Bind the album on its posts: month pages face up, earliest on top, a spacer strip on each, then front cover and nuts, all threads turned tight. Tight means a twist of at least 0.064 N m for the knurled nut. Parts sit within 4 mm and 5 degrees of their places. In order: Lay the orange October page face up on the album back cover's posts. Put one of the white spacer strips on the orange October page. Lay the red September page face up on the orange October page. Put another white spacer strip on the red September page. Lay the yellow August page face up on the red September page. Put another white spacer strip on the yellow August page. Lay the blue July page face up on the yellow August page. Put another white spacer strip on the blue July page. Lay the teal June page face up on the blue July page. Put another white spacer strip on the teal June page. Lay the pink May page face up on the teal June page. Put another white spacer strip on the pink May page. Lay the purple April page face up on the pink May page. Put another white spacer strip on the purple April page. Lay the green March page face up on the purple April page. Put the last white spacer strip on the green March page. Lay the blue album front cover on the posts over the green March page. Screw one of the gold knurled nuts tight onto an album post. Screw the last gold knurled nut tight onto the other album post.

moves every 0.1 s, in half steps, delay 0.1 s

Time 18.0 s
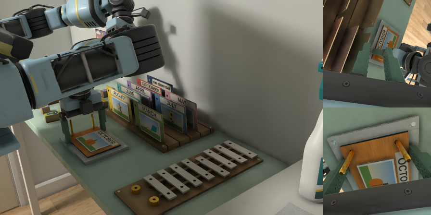C523 R438621485501600500581499559110e487544430 L470572513506577436438453437023e392547553

hold
R500498500
R500490500
R503480498500498500500
R512468488500490500500
R521462473500482500500
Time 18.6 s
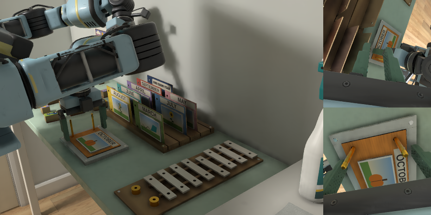C523 R439618485501600500580499560110e487543429 L470572514506577436438453437023e392547553

R533472457500474500500 L500500500
R544488448500466500500 L501502502
R548496443498464501500 L508508505504502495500
R547496442497462499500 L518516510508506490500
R545494443499462498500 L533526515515508482500
